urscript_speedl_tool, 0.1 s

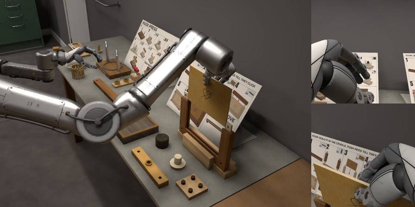R 182 462 879, -25 87 44, 79 -9 61, 0, tips 17 41 134, 24 58 135, 7 56 135, -11 53 131. L -278 575 1282, 84 54 -6, -44 60 -67, 24, tips 15 -30 134, 25 -71 135, 6 -71 135, -12 -72 132. Base. Camera 791, 0 53 85, 100 0 0

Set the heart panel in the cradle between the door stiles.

speedl(in_tool([-0.011, 0.007, 0.006, 0.00, 0.00, 0.00]), a=5) # right
rq_move(255) # right
set_thumb([0.000, 0.000, 0.000]) # right
set_index([0.000, 0.000, 0.000]) # right
set_middle([0.000, 0.000, 0.000]) # right
set_ring([0.000, 0.000, 0.000]) # right
speedl(in_tool([0.000, 0.000, 0.000, 0.00, 0.00, 0.00]), a=5) # left
rq_move(195) # left
set_thumb([0.000, 0.000, 0.000]) # left
set_index([0.000, 0.000, 0.000]) # left
set_middle([0.000, 0.000, 0.000]) # left
set_ring([0.000, 0.000, 0.000]) # left
set_base([0.000, 0.000, 0.00])
